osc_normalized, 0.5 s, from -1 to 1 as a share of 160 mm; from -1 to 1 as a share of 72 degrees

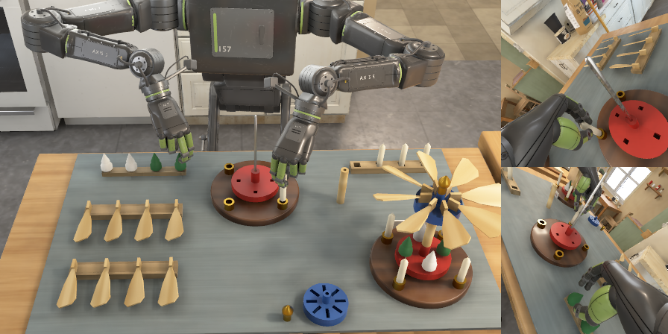R 410 -129 77, 0 1 -100, 82 57 0, 32, tips 14 23 124, 24 70 126, 6 70 125, -10 40 66, -21 39 60. L 528 122 115, 2 -2 -100, -91 42 -3, 5, tips 15 -38 124, 24 -57 125, 6 -58 125, -10 -42 56, -22 -42 51. Base. Camera 1512 104 1008, -75 -4 -66, -6 100 0

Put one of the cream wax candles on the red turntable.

[0.000, 0.000, 0.000, 0.000, 0.000, 0.000, 0.33, 0.000, 0.000, 0.000, 0.000, 0.000, 0.000, 0.000, 0.000, 0.000, 0.000, 0.000, 0.000, 0.000, 0.000, 0.000, 0.002, 0.002, -0.087, 0.000, 0.000, 0.000, 1.00, 0.000, 0.000, 0.000, 0.000, 0.000, 0.000, 0.000, 0.000, 0.000, 0.000, 0.000, 0.000, 0.000, 0.000, 0.000, 0.000, 0.000, 0.000]
